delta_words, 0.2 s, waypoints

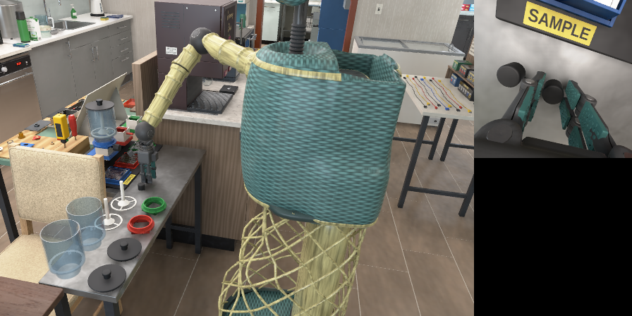R -371 923 1539, 1 100 0, 19 0 98, 35. Base. Camera 952, 2 46 89, 100 -4 0

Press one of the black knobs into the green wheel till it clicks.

R right 0 close 35
